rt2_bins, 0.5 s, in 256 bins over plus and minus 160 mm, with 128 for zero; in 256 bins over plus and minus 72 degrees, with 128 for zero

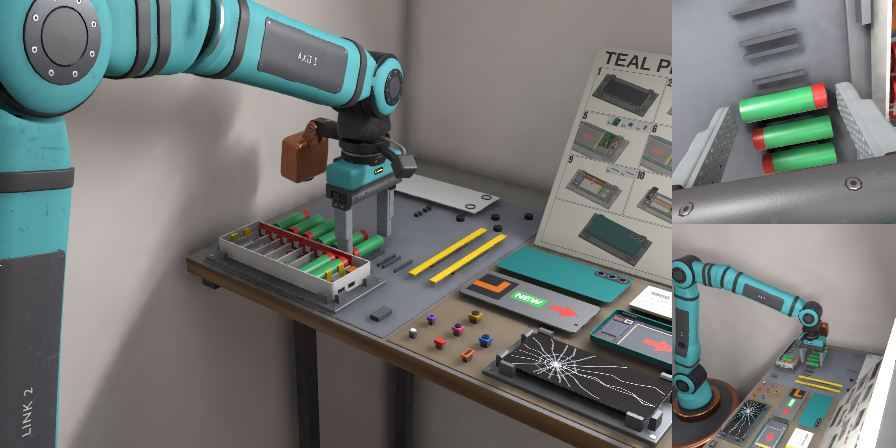R 660 -296 828, 0 0 -100, -81 58 0, 76. Camera -405 -367 1337, 90 10 -41, 10 -100 -2

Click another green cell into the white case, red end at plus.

0 128 128 139 128 128 128 127
